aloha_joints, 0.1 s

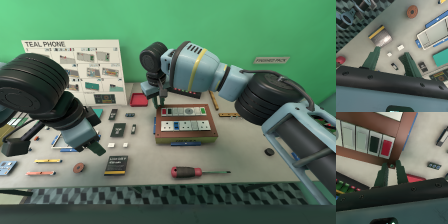R joints 115 0 -83 64 82 -94 -148, 567 40 66, 1 0 -100, -52 86 0, 19. L joints 130 55 -90 137 100 -92 -145, 356 209 125, 0 1 -100, 73 68 0, 55. Torso joints 371. Base. Head 0 50. Camera 204 0 448, 64 0 -77, 0 -100 0
[2.265, 0.959, -1.569, 2.384, 1.747, -1.604, -2.536, 0.50, 2.006, -0.006, -1.455, 1.111, 1.439, -1.637, -2.577, 0.18, 0.371, 0.000, 0.000, 0.000, 0.001, 0.874]

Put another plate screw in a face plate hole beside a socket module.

[2.266, 0.958, -1.569, 2.384, 1.747, -1.604, -2.535, 0.50, 2.010, 0.005, -1.451, 1.124, 1.442, -1.643, -2.575, 0.18, 0.371, 0.000, 0.000, 0.000, 0.003, 0.873]
